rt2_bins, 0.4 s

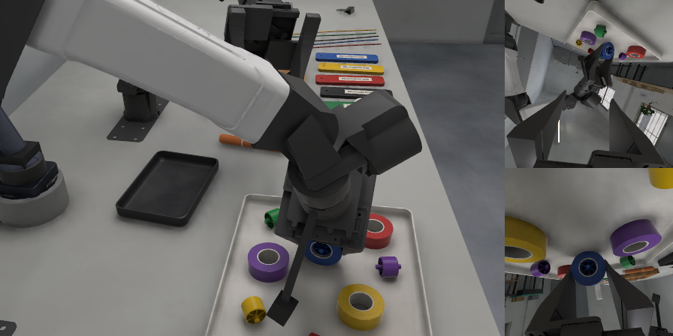R 428 -50 32, 9 63 -77, -99 14 0, 51. L 340 98 159, 30 -91 -29, 93 35 -12, 75. Camera 418 -519 464, -14 81 -56, 99 16 0

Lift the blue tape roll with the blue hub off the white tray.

0 127 128 132 127 129 129 100 129 125 127 126 124 125 74
